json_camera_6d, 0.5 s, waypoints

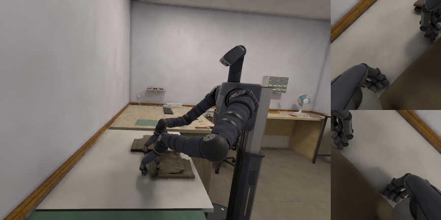R -88 305 1047, 12 98 18, -95 17 -26, 48, tips 15 16 124, 21 78 125, 4 78 125, -13 78 122, -28 80 109. L -77 342 866, 12 96 26, 98 -8 -18, 48, tips 15 -16 124, 21 -78 125, 4 -78 125, -13 -78 122, -27 -81 110. Base. Camera 532, 6 -98 -20
{"right": {"position": [-0.088, 0.305, 1.047], "rotation": [0.284, 0.137, -0.949, -0.951, 0.169, -0.260], "gripper": 0.048, "thumb": [0.015, 0.016, 0.124], "index": [0.021, 0.078, 0.125], "middle": [0.004, 0.078, 0.125], "ring": [-0.013, 0.078, 0.122], "little": [-0.028, 0.080, 0.109]}, "left": {"position": [-0.077, 0.342, 0.866], "rotation": [0.150, -0.275, 0.950, 0.981, -0.076, -0.177], "gripper": 0.048, "thumb": [0.015, -0.016, 0.124], "index": [0.021, -0.078, 0.125], "middle": [0.004, -0.078, 0.125], "ring": [-0.013, -0.078, 0.122], "little": [-0.027, -0.081, 0.110]}, "base": [0.000, 0.000, 0.000]}

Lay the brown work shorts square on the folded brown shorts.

{"right": {"position": [-0.084, 0.306, 1.049], "rotation": [0.283, 0.142, -0.948, -0.950, 0.180, -0.257], "gripper": 0.029, "thumb": [0.016, 0.034, 0.121], "index": [0.021, 0.068, 0.124], "middle": [0.004, 0.074, 0.124], "ring": [-0.013, 0.073, 0.122], "little": [-0.028, 0.074, 0.109]}, "left": {"position": [-0.073, 0.344, 0.866], "rotation": [0.149, -0.273, 0.950, 0.980, -0.088, -0.179], "gripper": 0.029, "thumb": [0.016, -0.034, 0.121], "index": [0.021, -0.069, 0.124], "middle": [0.004, -0.074, 0.124], "ring": [-0.013, -0.073, 0.122], "little": [-0.027, -0.075, 0.109]}, "base": [0.000, 0.000, 0.000]}
